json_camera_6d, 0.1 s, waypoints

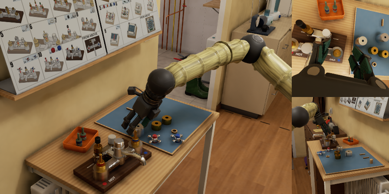R -38 98 1188, -37 63 68, 67 -32 67, 66. Base. Camera 781, 3 -89 -46
{"arm": {"position": [-0.038, 0.098, 1.188], "rotation": [-0.636, -0.708, 0.308, 0.675, -0.317, 0.667], "gripper": 0.066}, "base": [0.000, 0.000, 0.000]}

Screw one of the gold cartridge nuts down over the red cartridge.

{"arm": {"position": [-0.021, 0.064, 1.208], "rotation": [-0.362, -0.732, 0.577, 0.914, -0.158, 0.373], "gripper": 0.066}, "base": [0.000, 0.000, 0.000]}
